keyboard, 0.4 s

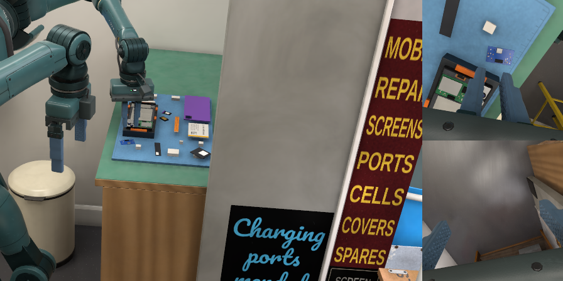R -204 618 1033, 0 100 0, 16 0 99, 110. L -137 815 1537, 0 100 0, -96 0 -27, 19. Base. Camera 880, 5 48 87, 99 -10 0

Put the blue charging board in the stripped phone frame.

L> a6 f11 s7 q3
